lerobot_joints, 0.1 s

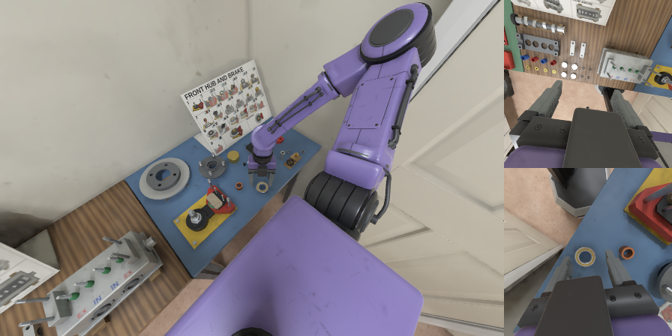R joints 161 51 -13 136 -51 -48 -92, 300 -307 73, -15 16 -98, 71 70 1, 64. L joints 167 -7 -37 99 40 -89 -13, 420 429 379, 0 0 -100, 0 -100 0, 94. Torso joints 755. Base. Head -46 56. Camera 99 -51 658, 39 -40 -83, -72 -70 0
{"right_j1.pos": 161.2, "right_j2.pos": 50.6, "right_j3.pos": -12.8, "right_j4.pos": 135.9, "right_j5.pos": -51.5, "right_j6.pos": -48.0, "right_j7.pos": -91.7, "right_grip.pos": 68, "left_j1.pos": 167.1, "left_j2.pos": -7.1, "left_j3.pos": -36.7, "left_j4.pos": 99.2, "left_j5.pos": 40.1, "left_j6.pos": -89.2, "left_j7.pos": -12.6, "left_grip.pos": 100, "t1.pos": 754.7, "forward.pos": 0.0, "left.pos": 0.0, "turn_left.pos": 0.0, "pan.pos": -45.8, "tilt.pos": 56.2}

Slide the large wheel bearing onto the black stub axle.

{"right_j1.pos": 159.9, "right_j2.pos": 50.9, "right_j3.pos": -14.4, "right_j4.pos": 135.2, "right_j5.pos": -53.8, "right_j6.pos": -46.5, "right_j7.pos": -92.5, "right_grip.pos": 68, "left_j1.pos": 167.0, "left_j2.pos": -7.1, "left_j3.pos": -36.7, "left_j4.pos": 99.2, "left_j5.pos": 40.1, "left_j6.pos": -89.1, "left_j7.pos": -12.7, "left_grip.pos": 100, "t1.pos": 754.7, "forward.pos": 0.0, "left.pos": 0.0, "turn_left.pos": 0.0, "pan.pos": -45.7, "tilt.pos": 56.2}
